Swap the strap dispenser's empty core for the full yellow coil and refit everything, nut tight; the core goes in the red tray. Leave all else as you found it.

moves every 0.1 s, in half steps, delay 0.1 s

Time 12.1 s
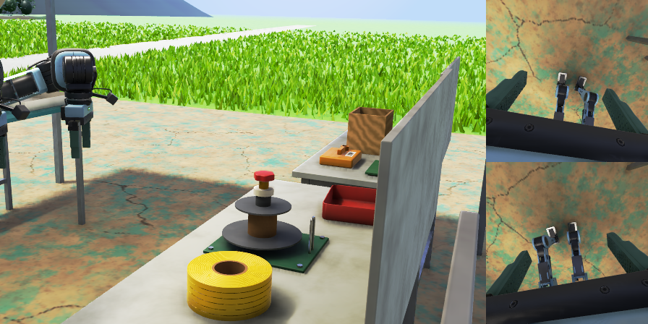C515 R365591546500600500503500400110e368550471 L394596617500600500504500400110e358552685

hold
B502501499
B507504496
B513508493
B520513489
B527517486
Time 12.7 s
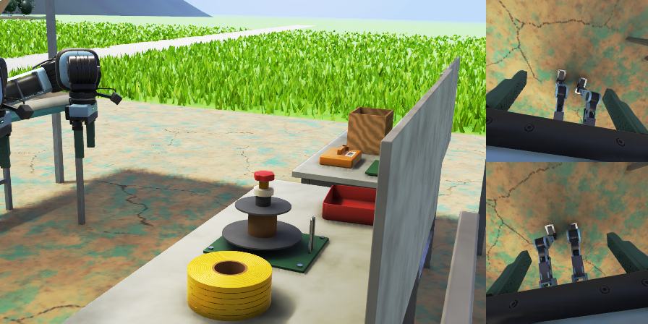C515 R370591547500600500501500400110e371550472 L400596618500600500502500400110e366552687

B533520482
B538523480
B543525477
B547528474
B551531472
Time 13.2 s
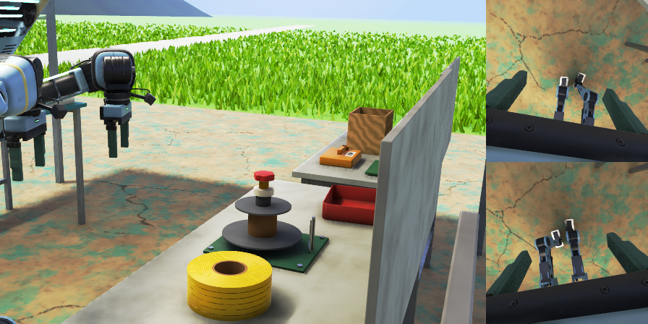C515 R389591553500600500493500400110e384550478 L425596621500600500494500400110e396552693

B555533471
B558534469
B559534468
B561535467
B561536468
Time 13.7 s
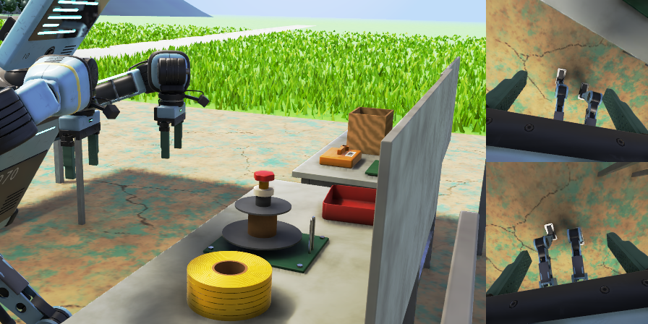C515 R415591559500600500482500402110e399550484 L457596623500600500483500401110e432552696

B560536468
B558534468
B557533469
B555532471
B551530473
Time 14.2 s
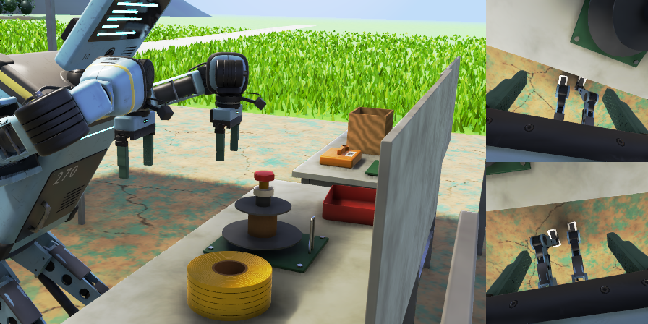C515 R447591562500600500470500405110e424550490 L498596619500600500470500405110e487552695

B547528474
B542526477
B536522480
B531519483
B525515486
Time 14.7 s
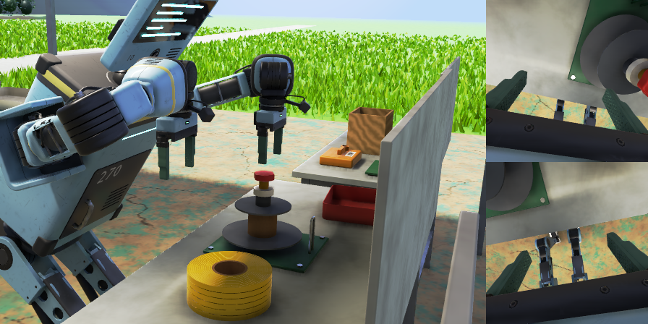C515 R467591561500600500462500408110e438550492 L523596615499600500462500407110e518552691

B519512490
B513508493
hold
hold
hold
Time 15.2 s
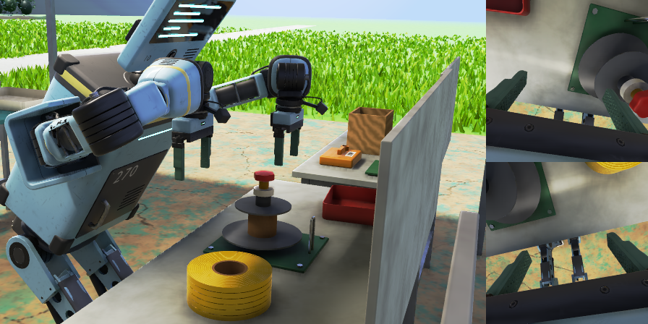C515 R473591561500600500460500409110e442550492 L530596613500600500460500408110e527552690

hold
hold
hold
hold
hold
R508504474500512500460 L500490500500524500460
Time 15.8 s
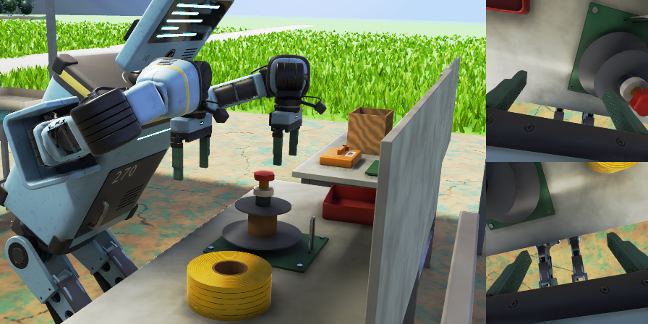C515 R472591561500600500460500409110e442550492 L529596613500600500460500408110e527552690

R520508444500524500460 L500480500500552500460
R530512413500538500465 L498468497500578500465
R537516393500548500500 L497460495500598500500e500492488
R539518382500552500500 L498458492500606500500e500490484
R539518384500550500500 L496460489499610498500e499488479
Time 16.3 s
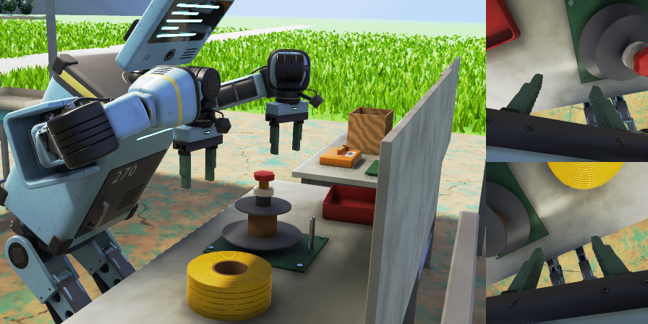C515 R479594540500600500433500426068e429557483 L529588612500600500412500452068e527551687

R530514406499540498500 L492466482502610499500e496476477
R523510433497530499500 L488470475502610499500e495474473
R514506464497516499500 L485484467500610500500e496478470
R506502490 L483498464500610500500e500492465
R502498499500500500500 L483508464500608500500e505508462
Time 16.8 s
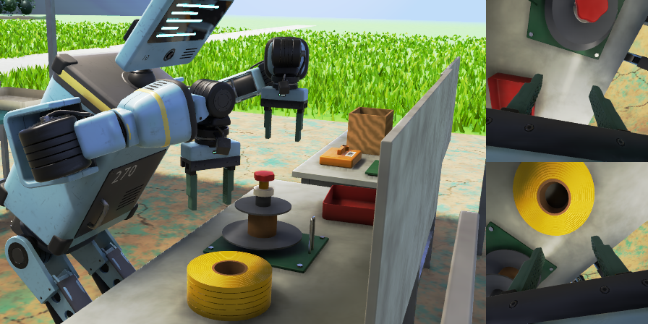C515 R485598521500600500415500448068e423560480 L526581605500600500414500552068e526546679

L483516464500608500500e502502468
L483520464500610500500e501500469
L484520465500610500500e504512467
L485522467500610500500e507524465
L485522467499608498500e507528465
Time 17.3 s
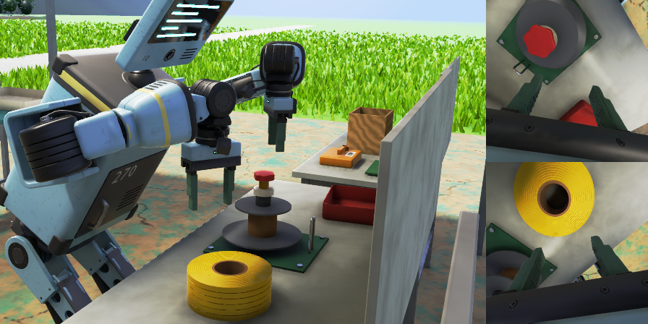C515 R485597521500600500415500448068e423560480 L521586596500600501501499600068e527549670

L484524465500610500500e504520463
L483522464500610500500e498502469
L483518464500610500500e496500465
L484514465500606500500e499512466
L485508471500586500500
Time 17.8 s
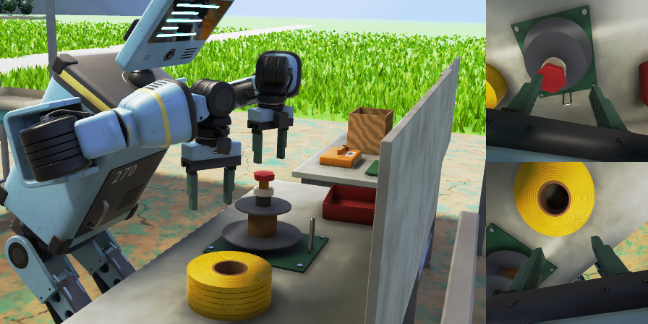C515 R485597521500600500415500448068e423559480 L516591586500600501587500550068e527552660

L490504478500562500500
L496500489500534500500
hold
hold
hold
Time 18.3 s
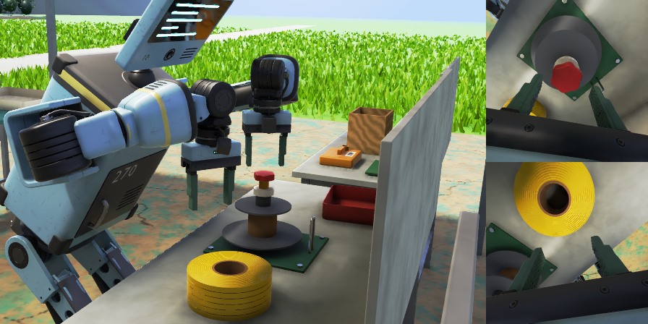C515 R485597521500600500415500448068e423559480 L515592582500600501599500512068e527554656

L498526501
L497550499498500501500
L499556498e507524508
L500546500500500500460
L500526500500500500460
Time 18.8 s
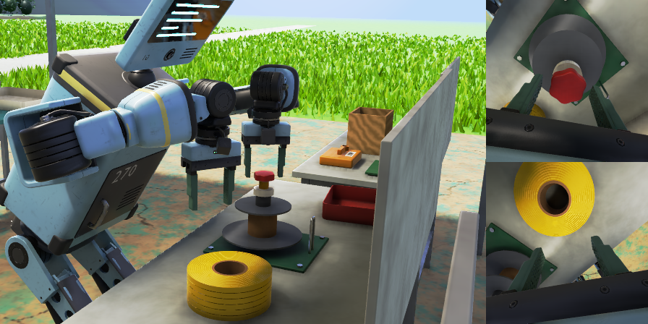C515 R485597521500600500415500448068e423560480 L514602582500600500599501513068e528559658

L500508500500500500460
L500500500500500500460
L498500501500500500490
L498500501500500500490
L498500501500492500490
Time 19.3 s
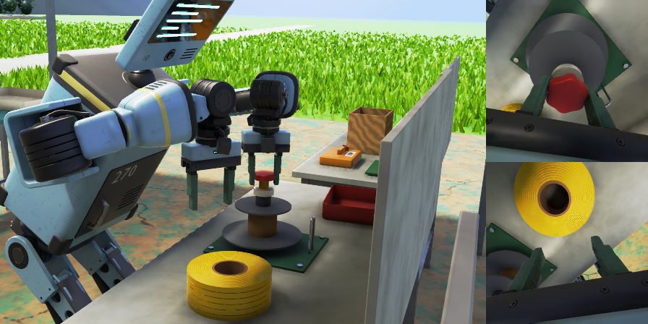C515 R485597521500600500415500448068e423559480 L514604582500600500599500513048e529560658

L500500500500450500500
L500500500500406500500
L500500500500386500500e497482502
L500500500500382500500
L498500501500382500500
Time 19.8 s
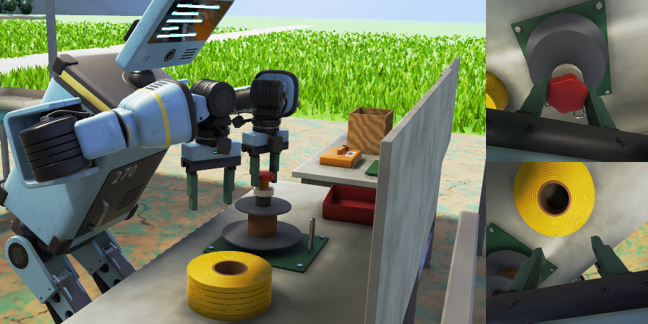C515 R485597521500600500415500448068e424560480 L514604582500600500560500580048e528557658

R500500500 L500500500500382500500e496480500
L500500500500384500500
L500500500500384500500
L500500500500384500500e495480503
L500500500498384501500
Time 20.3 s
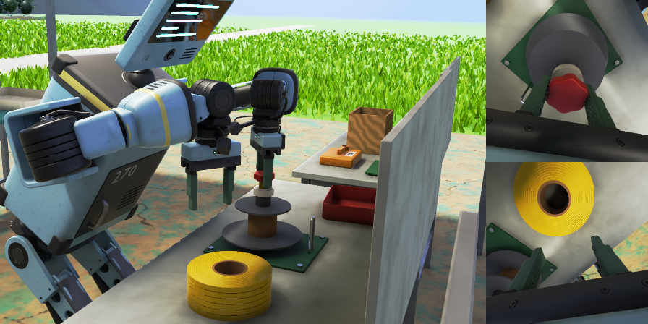C515 R485597521500600500415500448068e423560480 L514604582500600500455500589048e527552659

L499500498500386500500e494478506
L499498498500384500500
L499498498498384501500
L498498501500384500500e492476502
L498498501500382500500
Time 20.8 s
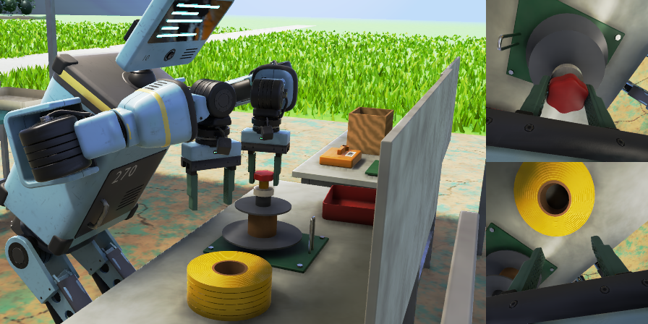C515 R485597521500600500415500448068e423560480 L514604582500600500401500513048e526548659

L497498499500384500500e490474503
L497498499500384500500
L497498499500384500500e487472498
L497498499500384500500
L497498499500384500500e486472499
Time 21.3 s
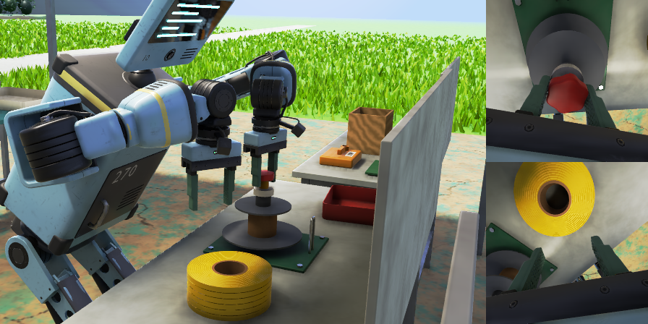C515 R485597521500600500415500448068e423560480 L514604582500600500453500412048e522540659

L497498499500384500500
L497498499500386500500e483468498
L497498499500384500500
L497498499500384500500e479466496
L497498499498384501500
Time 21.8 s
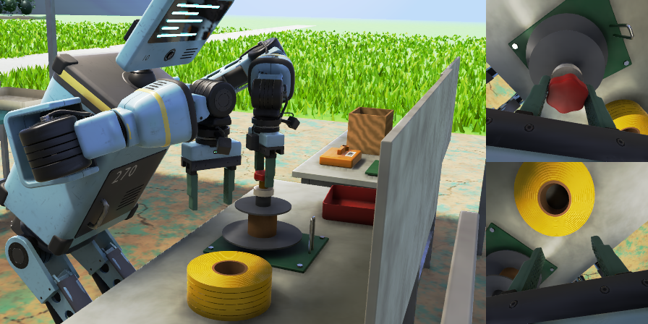C515 R485597521500600500415500448068e423560480 L515604582500600500558500418048e518532658

L497498499500392500500e478468494
L497498499500432500500
hold
hold
hold
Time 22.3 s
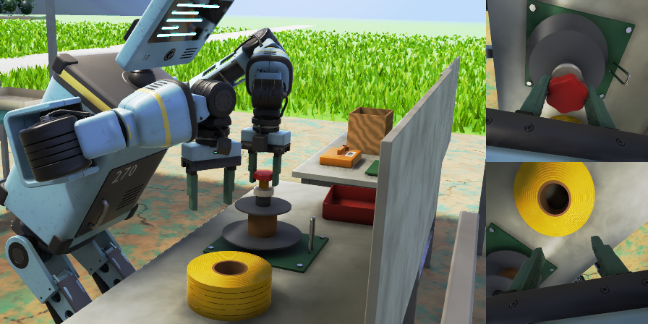C515 R485597521500600500415500448068e423559480 L515604582500600500591500458048e515527657

L497498499500500500510
hold
hold
hold
L500500500500528500500
L501500502500574500500
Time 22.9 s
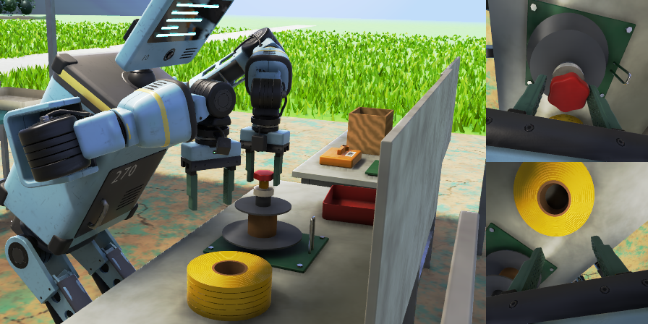C515 R485597521500600500415500448068e423559480 L514603582500600500591500458058e514527657

L501502502500604500500e533548513
L503502501500612500500
L503500501500614500500
L500500500499614498500e515528505
L500500500500616500500
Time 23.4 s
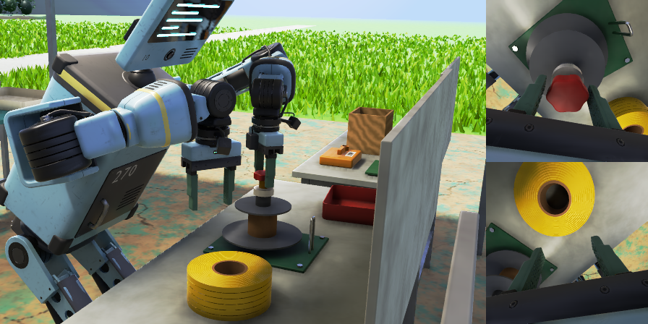C515 R485597521500600500415500448068e423560480 L514603582500600500513500401058e522539659

L500500500500616500500e511524498
L500502500500616500500
L500500500500614500500
L500500500502614499500e508522498
L500500500501616497500
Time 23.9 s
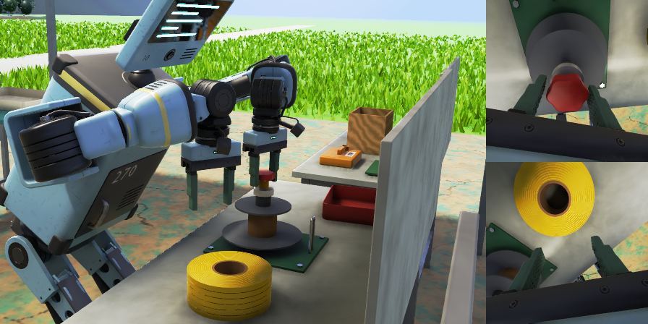C515 R485597521500600500415500448068e423560480 L514603582499600500418499443058e525546659

L499500498500614500500e506518499
L500502500500614500500
L500500500500612500500
L500502500500608500500e504514500
L500500500500608500500e500500500
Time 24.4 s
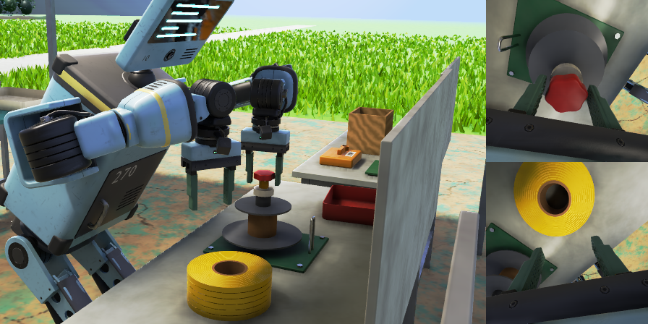C515 R485597521500600500415500448068e423560480 L514603582499600500411499545058e527552659

L500500500499610498500
L500500500499612498500e503514498
L500500500502614499500
L500500500502616499500e502512496
L500500500500614500500
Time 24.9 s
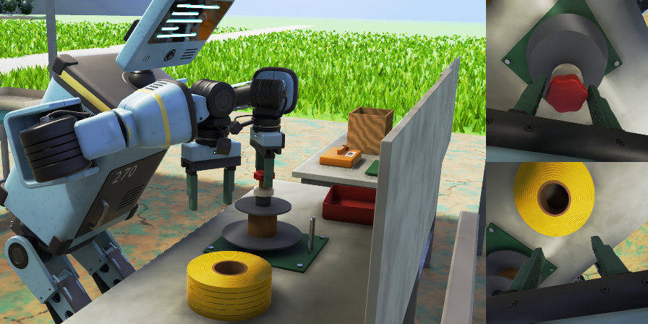C515 R485597521500600500415500448068e424560480 L514603582500600500485500599058e527554658

L500500500500614500500
L500502500500614500500e503516498
L500500500500596500460
L500500500500552500460
L500500500500516500460
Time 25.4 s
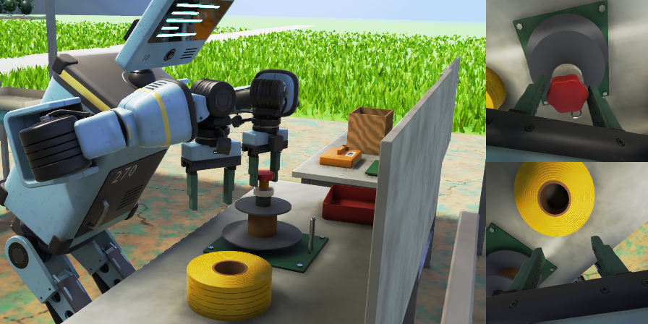C515 R485597521500600500415500448068e423559480 L514603582500600500580500560050e528559658

L500500500500502500490
L500500500500482500490
L500500500500436500490e497488499
L500498500500400500500
L500498500500386500500e496480500
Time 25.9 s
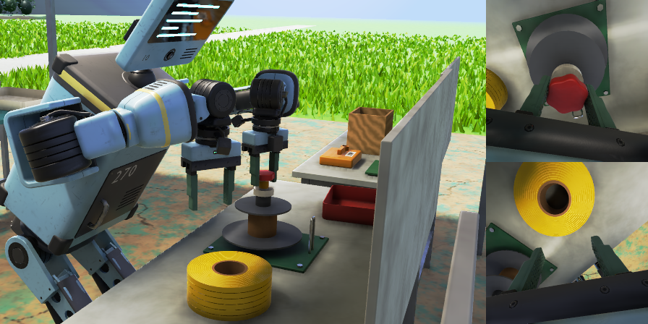C515 R485597521500600500415500448068e423560480 L514603582500600500560500580048e528557658

L500498500500386500500
L500496500500386500500
L500496500500384500500e496482505
L500494500500384500500
L500494500500384500500e493474504
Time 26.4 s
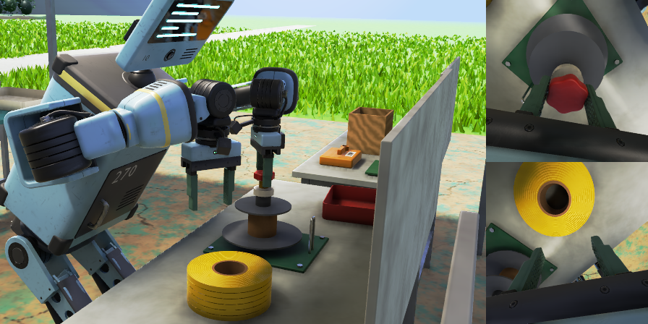C515 R485597521500600500415500448068e423560480 L514603582500600500457500590048e527552659

L501494502500386500500
L501494502500384500500e493476504
L499494503500384500500
L499494503500384500500e490472503
L498494501500386500500
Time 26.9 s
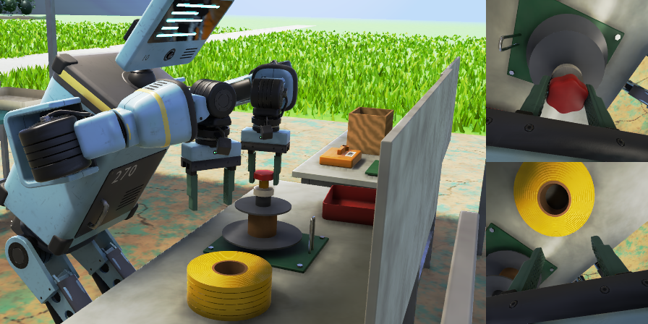C515 R485597521500600500415500448068e423559480 L514603582500600500400500503048e525546659

L498494501500386500500e489474502
L498494501500386500500
L498494501500384500500e488470503
L498494501500384500500
L497494502500384500500e485468502
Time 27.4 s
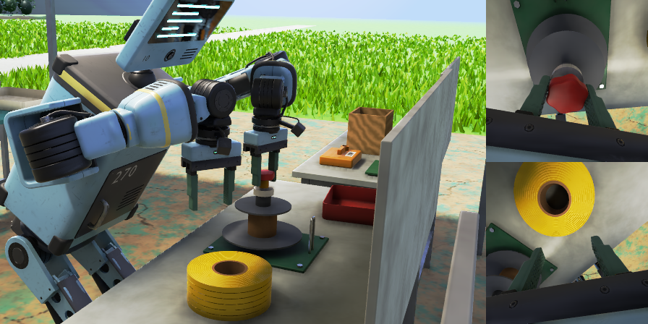C515 R485597521500600500415500448068e423559480 L515603582500600500441500419048e523541659

L497494502498386501500
L497494502500386500500e482468501
L497494499500386500500
L497494499498386501500e477464497
L497494499498384501500
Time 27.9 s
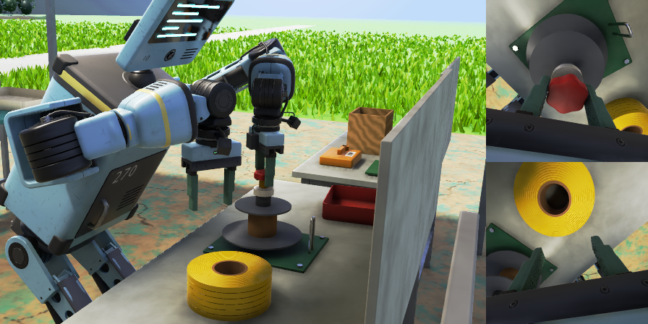C515 R485597521500600500415500448068e423560480 L515603582500600500554500416048e517531658

L497494499500402500500
L497494499500448500500
hold
L497494499500498500500
hold
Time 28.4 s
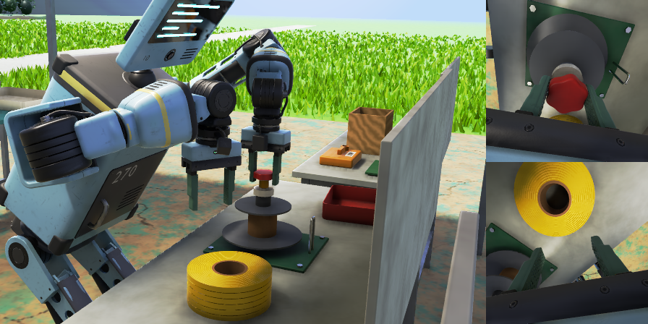C515 R485597521500600500415500448068e423560480 L515603582500600500591500458048e515528657

hold
L497494499500502500510
hold
hold
L501502502500500500500
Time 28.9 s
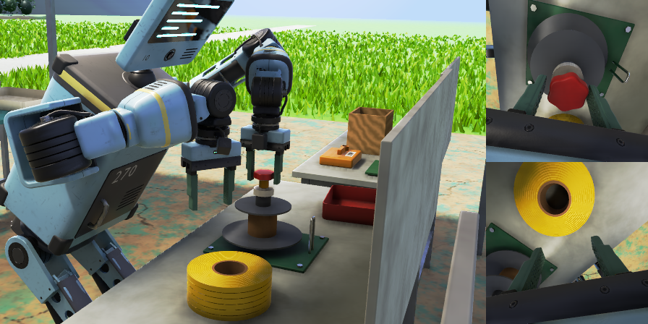C515 R485597521500600500415500448068e423560480 L514602582500600500591500458058e515527657

L503502501500518500500
L500502500500562500500
L500502500500600500500e530544508
L500502500500614500500
L503502501500616500500
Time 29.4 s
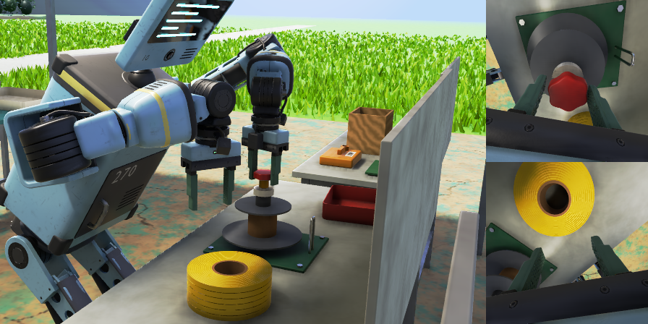C515 R485597521500600500415500448068e423559480 L514603582499600500557500418058e520535659

L500500500500614500500e514528501
L500500500499614498500
L500500500499614498500
L500502500502616499500e511524498
L500502500502614499500
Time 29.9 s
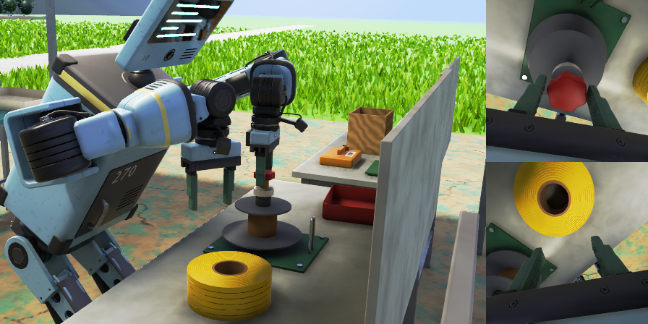C515 R485597521500600500415500448068e423560480 L514603582500600499462499407058e523542660

L499500498500616500500e509522499
L500500500500614500500
L500500500500614500500e506518499
L501502502502616499500
L500500500499614498500
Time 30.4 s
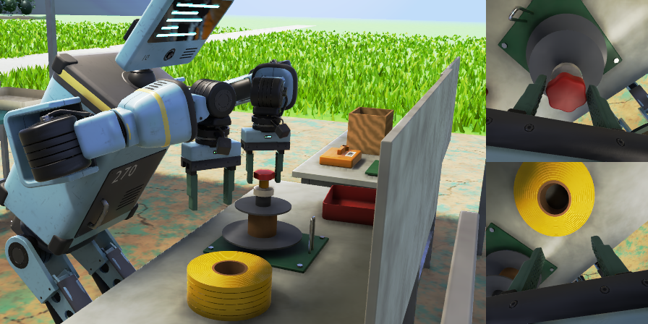C515 R485597521500600500415500448068e423559480 L514603582499600500400499501058e526549659

L500502500500610500500e503512498
L500500500502608499500e500502496
L500500500500608500500
L500502500500612500500e504516500
L500500500500616500500
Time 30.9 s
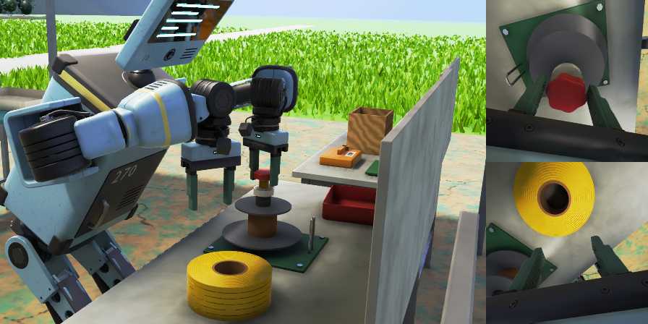C515 R485597521500600500415500448068e423560480 L514603582499600500451500587058e527553659

L500500500500616500500e504518500
L500500500500616500500
L500500500499616498500e503516498
L499502498499614498500
L500502500500604500460e503512501
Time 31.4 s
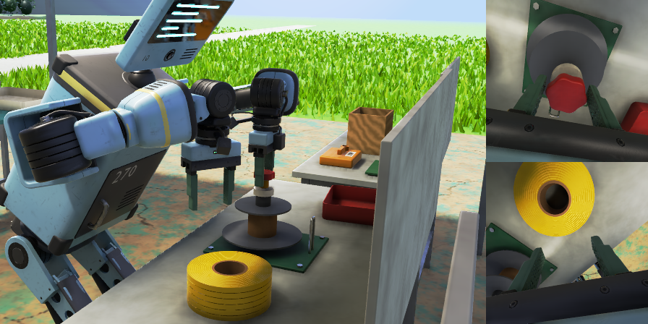C515 R485597521500600500415500448068e423560480 L514603582500600500555500583058e528558658

L500500500500564500460
L500498500500522500460
L500500500500502500490
L500500500500488500490
L500498500500446500490
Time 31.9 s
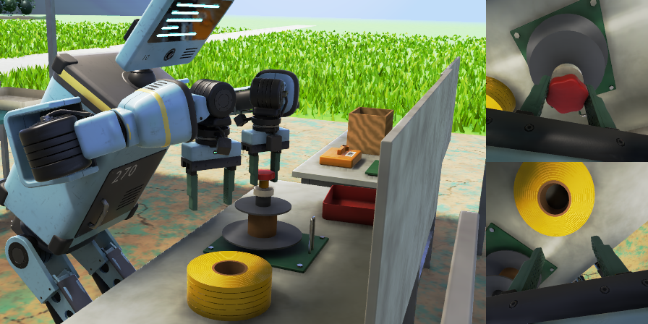C515 R485597521500600500415500448068e423559480 L514603582500600500582501557048e528559658

L500498500500404500500e498486504
L500498500500388500500
L500496500500384500500e495476503
L500496500500384500500
L500496500500386500500
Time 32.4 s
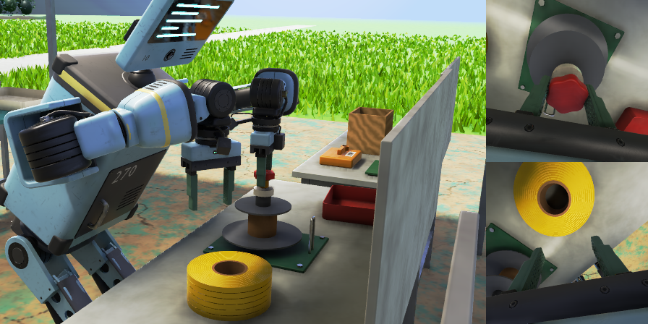C515 R485597521500600500415500448068e423559480 L514603582500600500516500599048e528555658

L500494500500384500500e495480503
L500494500500384500500
L498494501500384500500e493476504
L498494501498386501500
L498494501498384501500e492474502
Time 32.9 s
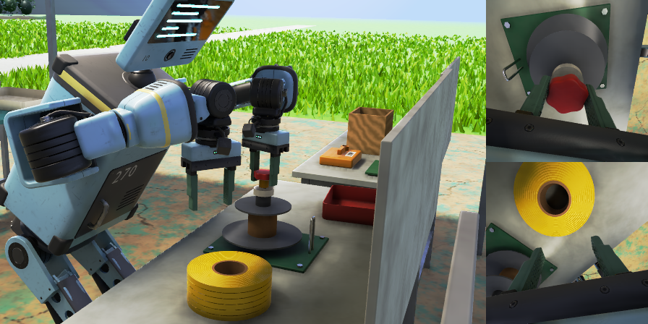C515 R485597521500600500415500448068e423560480 L514603582500600500420500559048e526550659

L498494501498384501500
L498494501498384501500e491474505
L498494501498384501500
L498494501498384501500e488472500
L498494501498384501500
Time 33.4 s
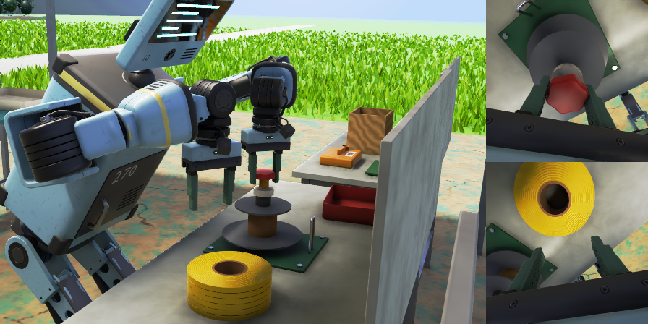C515 R485597521500600500415500448068e423560480 L515603582500600500416500446048e524543659

L498494501498386501500e488472503
L498494501498386501500
L498494501498386501500e484468500
L498494501498384501500
L497494499498384501500
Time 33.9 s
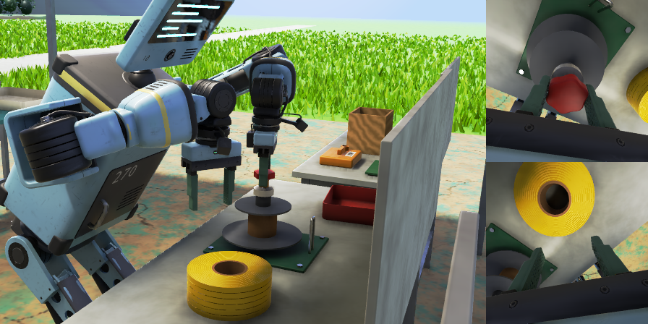C515 R485597521500600500415500448068e423560480 L515603582500600500509501400048e520535659

L497494499498384501500e480466498
L497494499498384501500
L497494499500396500500
L497494499499438498500
hold
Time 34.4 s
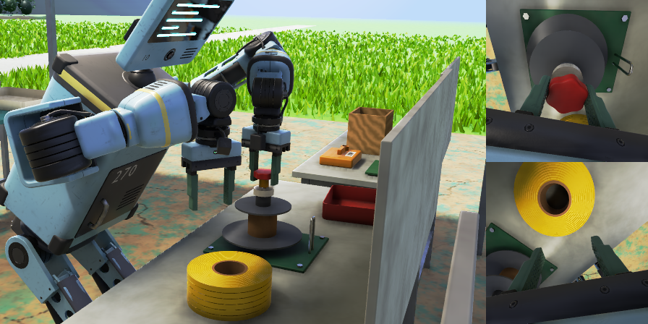C515 R485597521500600500415500448068e423559480 L515603582500600500589501455048e515528657

hold
L497494499499500498510
hold
L500496500500502500500
L501502502500532500500e504506502
